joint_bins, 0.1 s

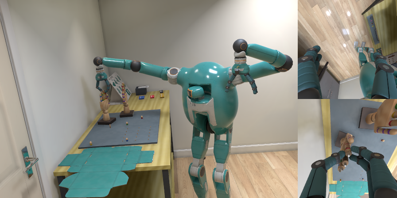R joints 66 105 -48 50 98 -107 -160, 310 -717 1111, -4 3 -100, -61 79 5, 11, tips 0 -14 144, 12 16 146, -12 11 144. L joints 95 92 -50 107 -65 113 -45, 368 348 1178, 0 0 -100, 0 -100 0, 126, tips 0 75 145, 12 -74 147, -12 -74 147. Torso joints 474. Base. Camera 1791 761 1560, -79 -56 -26, -56 82 -11

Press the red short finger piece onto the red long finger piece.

144 125 122 129 122 121 136 42 128 127 128 128 128 128 128 129 128 127 128 128 128 128 128 128 255 128 128 128 128 128 128 128 128 128 129 128 128 128
